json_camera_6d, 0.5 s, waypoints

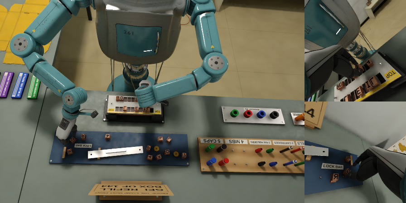R -354 156 967, -10 45 89, -55 72 -43, 14, tips 15 27 124, 15 67 125, 6 44 74. L -35 -23 1042, -12 45 88, 3 89 -45, 6, tips 15 -32 124, 15 -60 126, 7 -45 63. Base. Camera 1017, 10 -45 -89
{"right": {"position": [-0.354, 0.156, 0.967], "rotation": [0.832, 0.525, -0.178, -0.546, 0.720, -0.429], "gripper": 0.014, "thumb": [0.015, 0.027, 0.124], "index": [0.015, 0.067, 0.125], "middle": [0.006, 0.044, 0.074]}, "left": {"position": [-0.035, -0.023, 1.042], "rotation": [0.993, 0.028, 0.117, 0.028, 0.892, -0.452], "gripper": 0.006, "thumb": [0.015, -0.032, 0.124], "index": [0.015, -0.060, 0.126], "middle": [0.007, -0.045, 0.063]}, "base": [0.000, 0.000, 0.000]}

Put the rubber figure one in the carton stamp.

{"right": {"position": [-0.353, 0.155, 0.967], "rotation": [0.834, 0.524, -0.175, -0.543, 0.721, -0.430], "gripper": 0.014, "thumb": [0.015, 0.027, 0.124], "index": [0.015, 0.067, 0.125], "middle": [0.007, 0.043, 0.073]}, "left": {"position": [-0.037, -0.017, 1.054], "rotation": [0.993, 0.028, 0.117, 0.028, 0.891, -0.452], "gripper": 0.000, "thumb": [0.016, -0.040, 0.122], "index": [0.017, -0.052, 0.123], "middle": [0.007, -0.045, 0.063]}, "base": [0.000, 0.000, 0.000]}
